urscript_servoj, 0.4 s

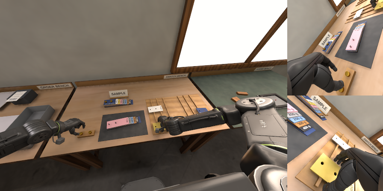R joints 73 54 -118 123 14 -63 103, 426 -184 19, 0 4 -100, 100 -5 0, 62, tips 12 2 104, 18 77 105, 3 76 105, -11 77 103, -24 78 90. L joints 94 80 -122 119 63 -29 20, 442 298 95, 0 0 -100, -86 50 0, 17, tips 13 -19 104, 13 -60 105, 5 -37 63, -8 -34 56, -18 -33 51. Torso joints 797. Base. Camera 134 -13 625, 70 -12 -71, -17 -98 0
servoj([1.2793, 0.9445, -2.0535, 2.1540, 0.2436, -1.1012, 1.8022]) # right
rq_move(59) # right
set_thumb([0.012, 0.002, 0.104]) # right
set_index([0.018, 0.077, 0.105]) # right
set_middle([0.003, 0.076, 0.105]) # right
set_ring([-0.011, 0.077, 0.103]) # right
set_little([-0.024, 0.078, 0.090]) # right
servoj([1.6415, 1.4021, -2.1338, 2.0683, 1.1028, -0.5062, 0.3524]) # left
rq_move(203) # left
set_thumb([0.013, -0.019, 0.104]) # left
set_index([0.013, -0.060, 0.105]) # left
set_middle([0.005, -0.037, 0.063]) # left
set_ring([-0.008, -0.034, 0.056]) # left
set_little([-0.018, -0.033, 0.051]) # left
set_torso([0.797])
set_base([0.000, 0.000, 0.0000])

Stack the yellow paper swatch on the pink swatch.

servoj([1.2752, 0.9436, -2.0547, 2.1498, 0.2378, -1.0981, 1.8047]) # right
rq_move(84) # right
set_thumb([0.012, 0.007, 0.104]) # right
set_index([0.018, 0.072, 0.105]) # right
set_middle([0.003, 0.071, 0.105]) # right
set_ring([-0.011, 0.073, 0.102]) # right
set_little([-0.024, 0.069, 0.091]) # right
set_middle([0.005, -0.037, 0.062]) # left
